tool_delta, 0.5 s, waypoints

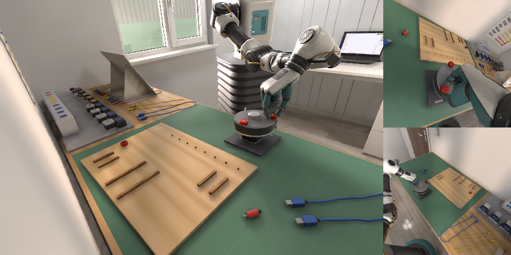R 234 282 563, 0 100 0, -99 0 -15, 10, tips 11 30 124, 18 64 125, 6 45 63, -10 43 56, -22 42 51. Base. Camera 387, -4 48 88, 100 9 0

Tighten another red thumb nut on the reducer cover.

R500499499500500501510t504493500i498506500m500498508r500499505l500499504 B499500500
